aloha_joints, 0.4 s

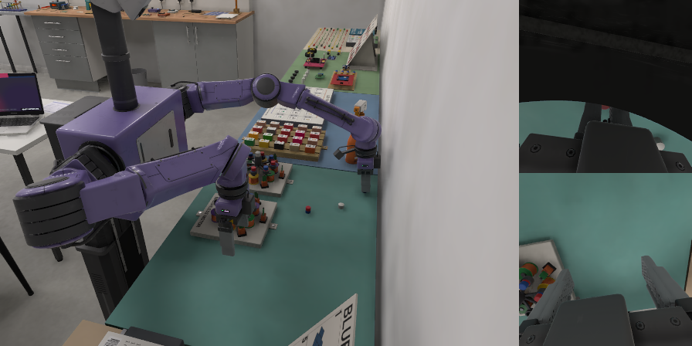R joints 129 53 62 125 -41 -96 94, 402 -173 146, 1 0 -100, 0 -100 0, 94. L joints 102 19 37 40 -23 -74 28, 700 300 27, 14 0 -99, 0 -100 0, 15. Torso joints 786. Base. Camera 638 -798 732, -23 82 -53, 96 27 -1
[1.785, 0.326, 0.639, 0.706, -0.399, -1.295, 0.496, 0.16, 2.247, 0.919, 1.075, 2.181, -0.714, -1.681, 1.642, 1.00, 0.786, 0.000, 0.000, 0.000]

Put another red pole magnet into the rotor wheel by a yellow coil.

[2.120, 0.431, 0.516, 1.277, -0.519, -1.118, 0.686, 0.00, 2.247, 0.920, 1.075, 2.182, -0.714, -1.682, 1.642, 1.00, 0.786, 0.000, 0.000, 0.000]
